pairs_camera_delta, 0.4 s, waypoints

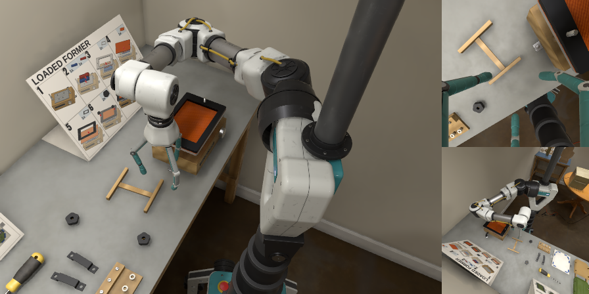R -156 68 995, -8 65 76, 100 3 8, 97, tips 0 -54 200, 48 27 200, -48 28 199. Base. Camera 930, 9 -65 -75

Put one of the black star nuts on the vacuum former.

position x=-40 y=+118 z=-43 rotation rx=+4.1 ry=-35.5 rz=-40.7 grip=-35 thumb thumb_x=+0 thumb_y=+20 thumb_z=+0 index index_x=-17 index_y=-10 index_z=+0 middle middle_x=+16 middle_y=-10 middle_z=+0 | base forward=+0 left=+0 turn_left=+0.0
